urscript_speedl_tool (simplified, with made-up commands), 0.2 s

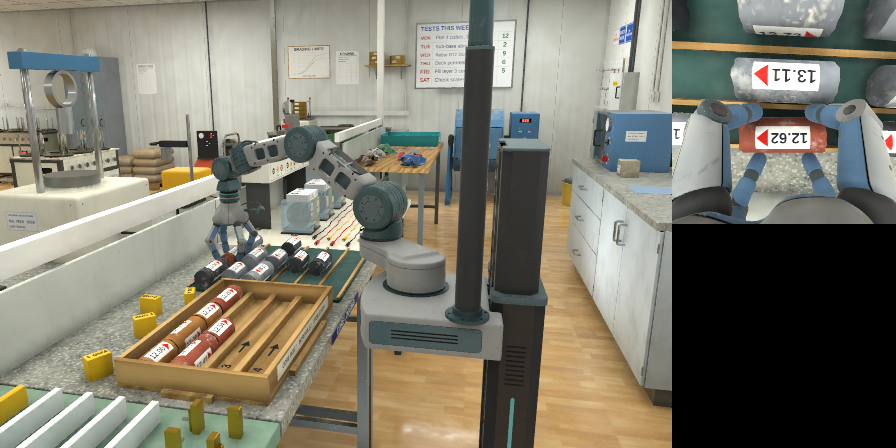R -323 489 1641, 0 100 0, -83 0 -56, 79, tips 0 -49 158, 49 0 157, 0 49 157, -48 0 157. Base. Camera 537, 0 24 97, 100 1 0

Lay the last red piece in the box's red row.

speedl(in_tool([0.000, 0.000, 0.000, 0.00, 0.00, 0.00]), a=5)
rq_move(139)
set_thumb([0.000, 0.030, 0.000])
set_index([-0.023, 0.000, -0.001])
set_middle([0.000, -0.029, -0.001])
set_ring([0.025, 0.000, 0.000])
set_base([0.000, 0.000, 0.00])
